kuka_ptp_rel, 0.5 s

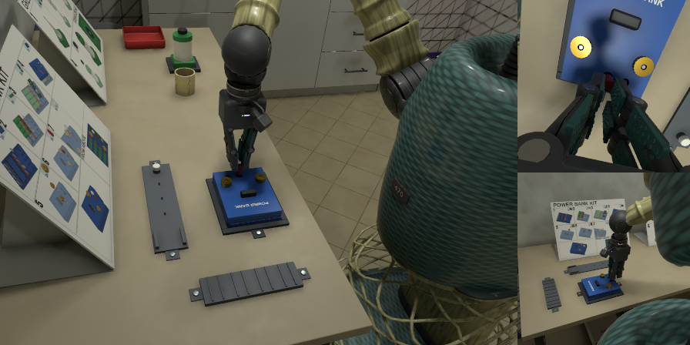R joints 153 32 37 130 -51 -57 151, 525 -130 68, 0 0 -100, 100 0 0, 10. Torso joints 400. Camera 743 566 609, -28 -73 -62, -95 29 9

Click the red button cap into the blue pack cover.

PTP_REL {A1 -0.08, A2 -0.26, A3 -0.38, A4 0.28, A5 -0.22, A6 0.67, A7 0.64}
GRIP(0.3)
